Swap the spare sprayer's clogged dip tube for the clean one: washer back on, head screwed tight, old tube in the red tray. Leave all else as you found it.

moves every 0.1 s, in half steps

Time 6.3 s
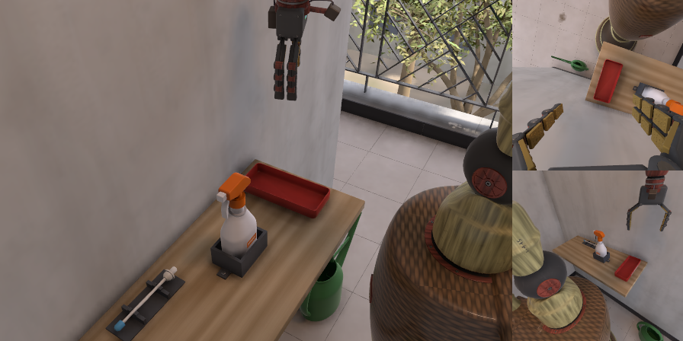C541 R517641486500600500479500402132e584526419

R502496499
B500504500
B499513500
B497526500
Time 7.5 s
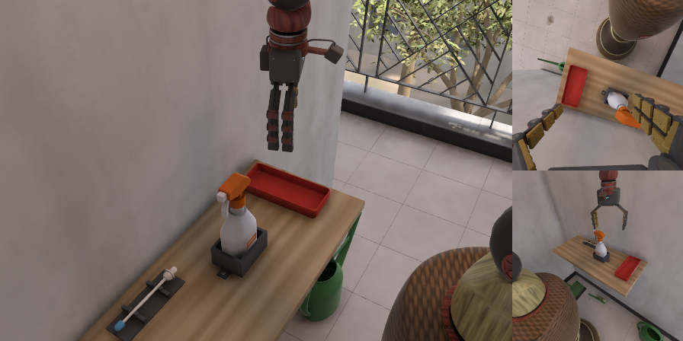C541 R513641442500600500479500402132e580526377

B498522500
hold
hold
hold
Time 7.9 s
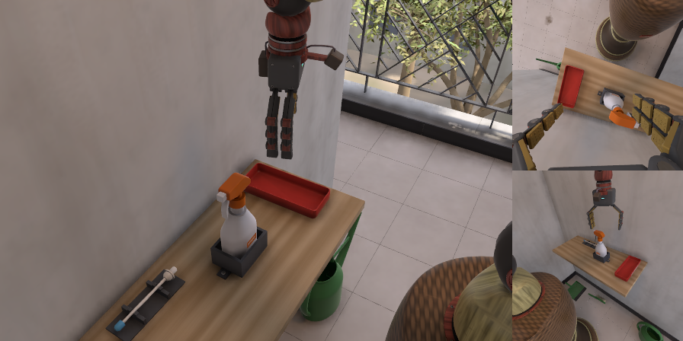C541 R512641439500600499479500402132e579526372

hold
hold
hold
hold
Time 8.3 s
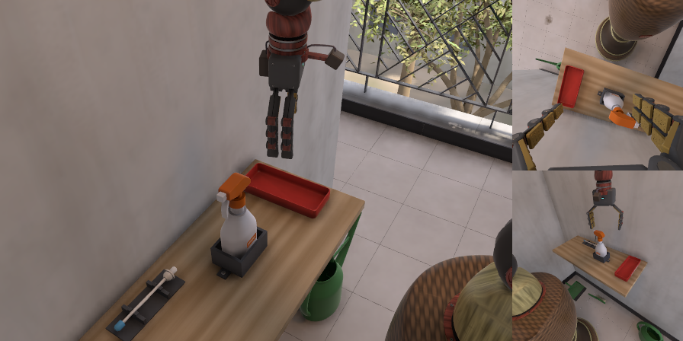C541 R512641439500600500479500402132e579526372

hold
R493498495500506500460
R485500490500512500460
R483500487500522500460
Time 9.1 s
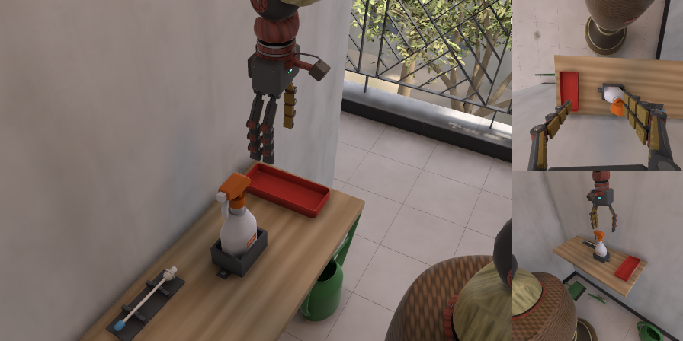C541 R507641436500600500450500413098e577526372

R488500491500538500460
R487500489500538500461
R488500491499538503500
R488498491499538503500
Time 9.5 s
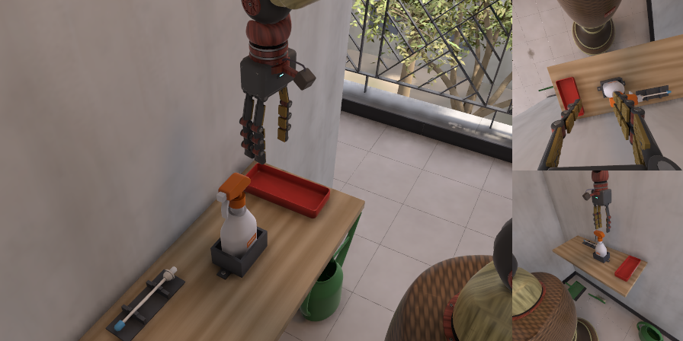C541 R504642434500600500429500430062e576527372

R490500490500540500500
R488500491500540500500
R486498492500538500500
R488498491500538500500
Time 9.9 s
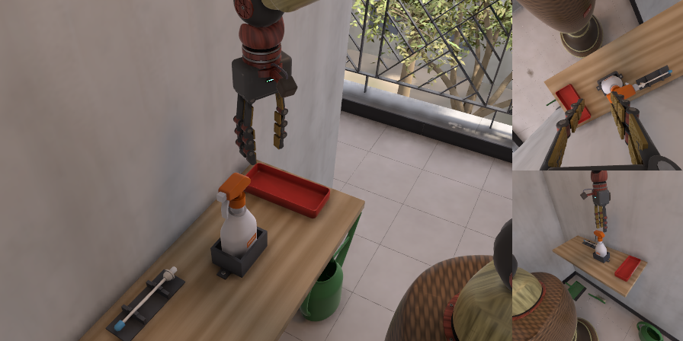C541 R501642433500600500412500452055e574527373

R488498491500538500500
R488500491501538502500
R488498491501538502500
R490500490500538500500
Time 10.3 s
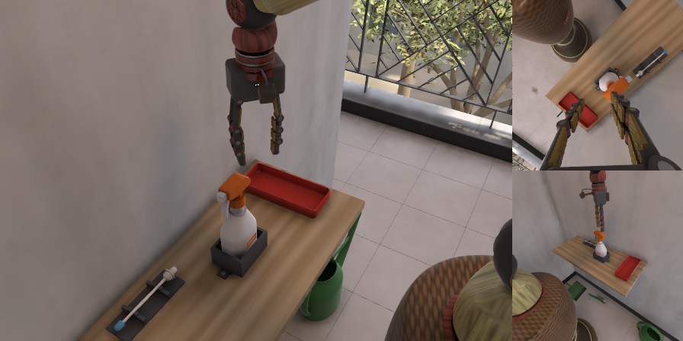C541 R498643431500600500403500478055e573527373

R488498491500538500500
R488500491500538500500
R488500491499540503500
R488500491499540503500
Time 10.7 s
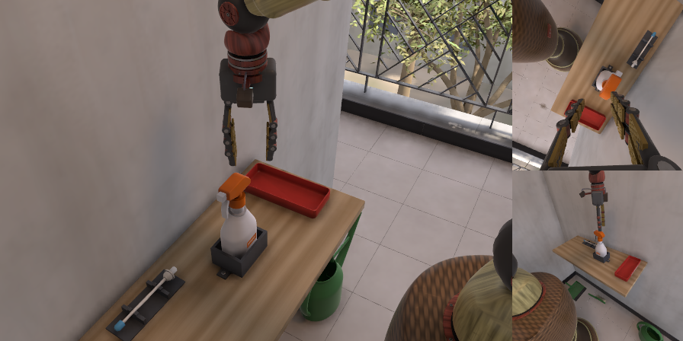C541 R495643430500600500400500505055e572528373

R488498491500538500500
R488498491500538500500
R488498491500538500500
R489498493500538500500
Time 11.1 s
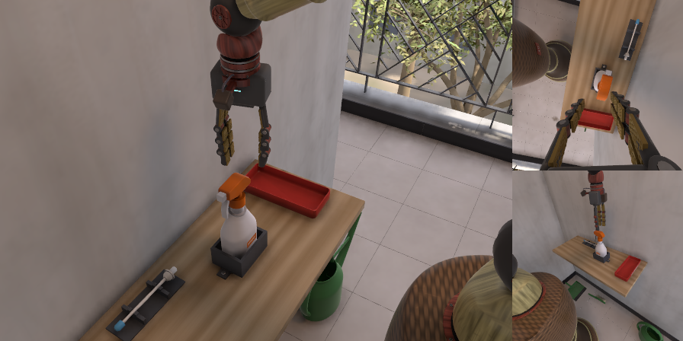C541 R492644428500600500405500532055e570528373

R488498491500536500500
R488500491501530502500
R487500489501524502500
R487500489500518500500
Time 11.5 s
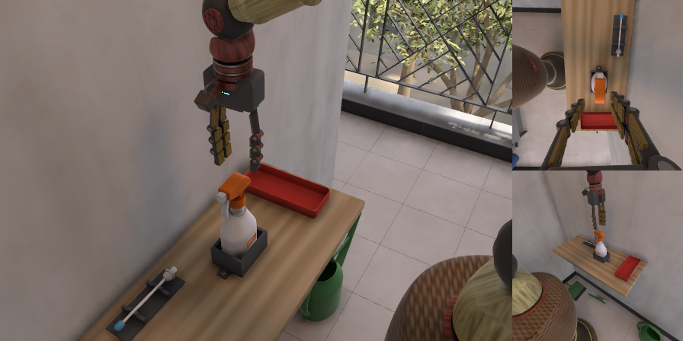C541 R489644426500600500414500551055e569529373

R486500492500512500500
hold
R498496497
hold
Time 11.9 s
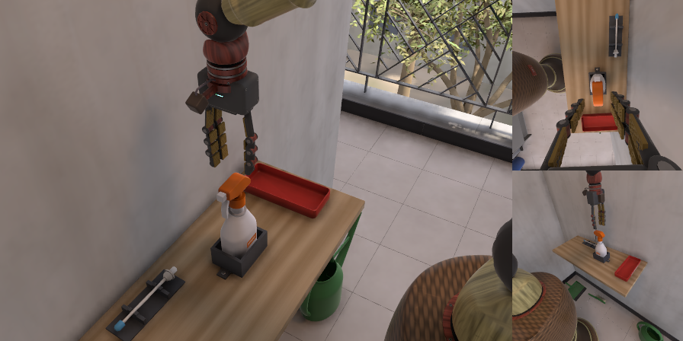C541 R488644426500600500416500554055e567529374

hold
hold
hold
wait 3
R503494498
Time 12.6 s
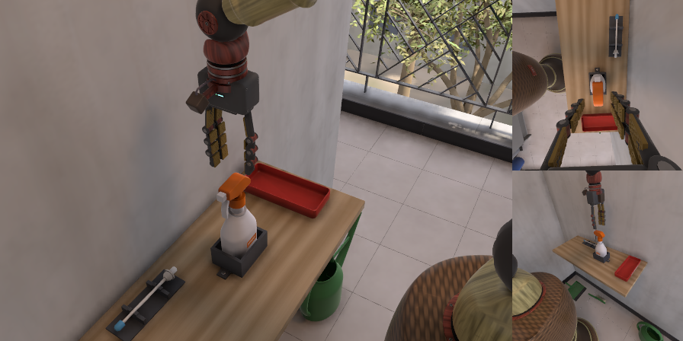C541 R488644425500600500416500554055e567529374

hold
hold
hold
R503516501
R503536501498502501500
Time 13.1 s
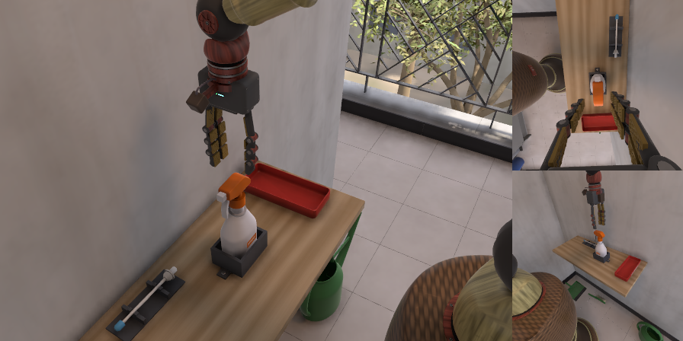C541 R488645425500600500416500554055e567529374

R503556501
R500560500
R502554499
R502536499
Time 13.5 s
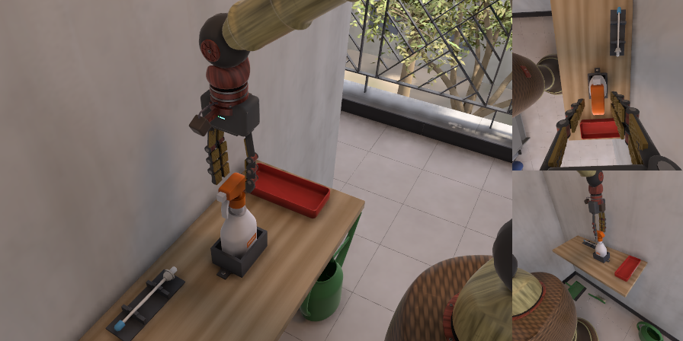C541 R488657426500600499416501554055e563532377

R502514499
R503502498
hold
R502496499500500500460
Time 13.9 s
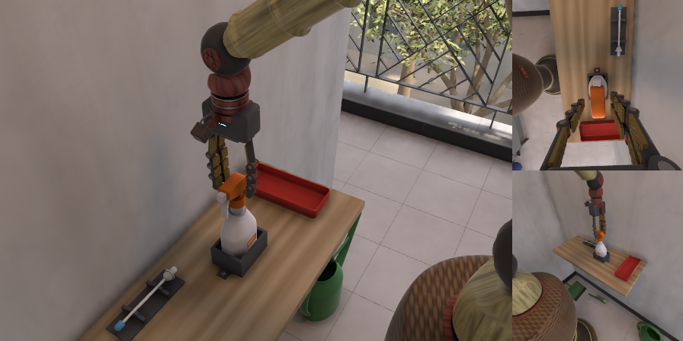C541 R488659426500600499416500554055e562533377

R502498499500500500460
R502498499500500500460
hold
hold
